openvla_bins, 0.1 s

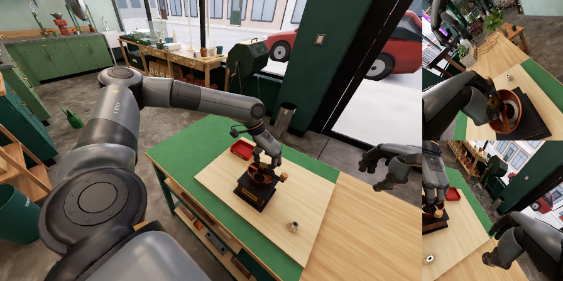R 415 93 400, 1 76 65, 25 -63 73, 41, tips 17 18 123, 26 75 125, 6 76 125, -13 40 67. L 194 91 583, 0 75 66, -83 -36 42, 21, tips 15 -28 123, 25 -66 125, 6 -65 123, -13 -40 63. Camera 1470, 0 -75 -66

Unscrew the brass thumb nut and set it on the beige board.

128 128 128 128 128 128 110 128 128 128 128 128 128 128 128 128 128 128 128 128 128 128 129 106 109 16 128 131 129 128 127 129 128 126 129 128 128 128
